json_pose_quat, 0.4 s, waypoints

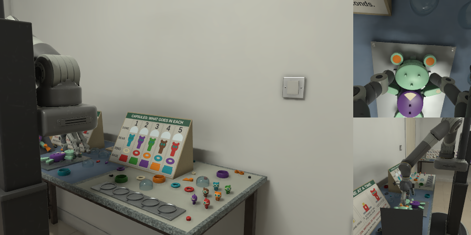R 318 446 50, 0 0 -100, 9 -100 0, 68, tips 0 -47 176, 30 112 167, 0 45 178, -30 111 167. Base. Camera -376 -929 441, 73 67 -15, 67 -74 1
{"arm": {"position": [0.318, 0.446, 0.050], "rotation": [0.000, -0.999, -0.047, -0.001], "gripper": 0.068, "thumb": [0.000, -0.047, 0.176], "index": [0.030, 0.112, 0.167], "middle": [0.000, 0.045, 0.178], "ring": [-0.030, 0.111, 0.167]}, "base": [0.000, 0.000, 0.000]}

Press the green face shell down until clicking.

{"arm": {"position": [0.318, 0.446, 0.057], "gripper": 0.072, "thumb": [0.000, -0.049, 0.176], "index": [0.030, 0.122, 0.159], "middle": [0.000, 0.046, 0.178], "ring": [-0.030, 0.122, 0.159]}}
